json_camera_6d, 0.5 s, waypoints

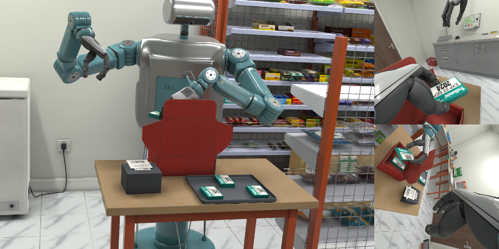R -332 -174 1830, -22 95 -22, 94 15 -30, 40, tips 15 20 124, 21 74 126, 4 75 125. L -78 -35 1990, -55 76 33, 41 -10 91, 49, tips 16 -14 124, 21 -78 125, 4 -78 125. Base. Camera 1462, 7 -97 -24
{"right": {"position": [-0.332, -0.174, 1.830], "rotation": [0.251, 0.276, 0.928, 0.943, 0.147, -0.298], "gripper": 0.040, "thumb": [0.015, 0.020, 0.124], "index": [0.021, 0.074, 0.126], "middle": [0.004, 0.075, 0.125]}, "left": {"position": [-0.078, -0.035, 1.990], "rotation": [-0.727, -0.636, 0.258, 0.409, -0.100, 0.907], "gripper": 0.049, "thumb": [0.016, -0.014, 0.124], "index": [0.021, -0.078, 0.125], "middle": [0.004, -0.078, 0.125]}, "base": [0.000, 0.000, 0.000]}

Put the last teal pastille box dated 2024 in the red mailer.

{"right": {"position": [-0.332, -0.174, 1.830], "rotation": [0.251, 0.276, 0.928, 0.943, 0.146, -0.298], "gripper": 0.040, "thumb": [0.015, 0.020, 0.124], "index": [0.021, 0.074, 0.126], "middle": [0.004, 0.075, 0.126]}, "left": {"position": [-0.053, 0.057, 2.004], "rotation": [-0.861, -0.486, -0.149, -0.058, -0.196, 0.979], "gripper": 0.034, "thumb": [0.016, -0.026, 0.123], "index": [0.021, -0.071, 0.125], "middle": [0.004, -0.073, 0.124]}, "base": [0.000, 0.000, 0.000]}
